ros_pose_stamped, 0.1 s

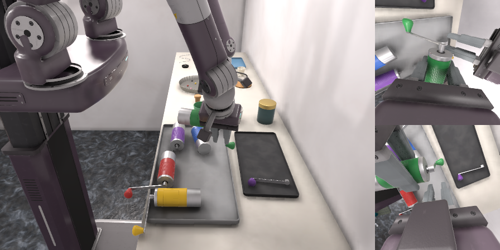R 438 -122 162, 11 40 -91, 96 -26 0, 20. L 404 -66 177, -17 -59 -79, -19 -76 62, 47. Base. Camera 372 -751 576, -4 86 -51, 100 4 -1
right_pose: {position: {x: 0.4379, y: -0.1216, z: 0.1621}, orientation: {x: -0.777, y: -0.593, z: -0.168, w: 0.126}}
right_gripper: {position: 0.0202}
left_pose: {position: {x: 0.4040, y: -0.0655, z: 0.1771}, orientation: {x: 0.938, y: -0.120, z: -0.048, w: 0.323}}
left_gripper: {position: 0.0474}
base: {forward: 0.0000, left: 0.0000, turn_left: 0.000}

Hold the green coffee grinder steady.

right_pose: {position: {x: 0.4358, y: -0.1267, z: 0.1732}, orientation: {x: -0.775, y: -0.596, z: -0.167, w: 0.127}}
left_pose: {position: {x: 0.4038, y: -0.0654, z: 0.1779}, orientation: {x: 0.937, y: -0.121, z: -0.048, w: 0.323}}
left_gripper: {position: 0.0373}
base: {forward: 0.0000, left: 0.0002, turn_left: 0.000}
